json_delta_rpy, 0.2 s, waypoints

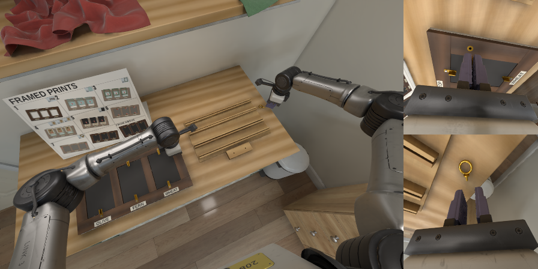R 532 -504 867, 0 0 -100, 74 -67 0, 17. L 453 17 894, -1 0 -100, -100 -5 1, 3. Base. Head -20 66. Camera 216 -20 1521, 38 -14 -91, -34 -94 0

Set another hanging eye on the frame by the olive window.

{"right": {"position": {"x": 0.0, "y": 0.0, "z": 0.1}}, "left": {"position": {"x": 0.9, "y": -0.3, "z": -9.0}, "grip": 0.00}, "base": {"forward": 0.0, "left": 0.2, "turn_left": 0.0}}
